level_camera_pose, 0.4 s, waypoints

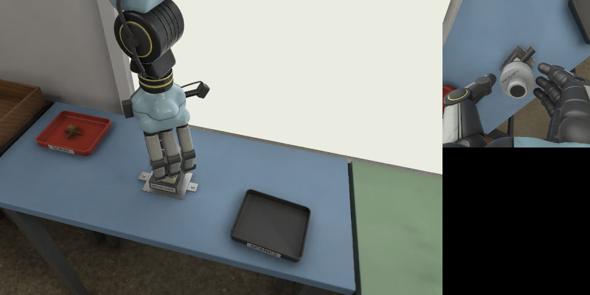R -101 502 469, -1 100 0, 41 0 -91, 82, tips 0 -54 176, 30 51 178, 0 52 178, -30 52 178. Camera 605, 3 72 70, 100 -5 0
R475625367499600500541500409082t500500500i500500500m500500500r500500500

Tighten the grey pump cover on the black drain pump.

R475625367500600500594500466082
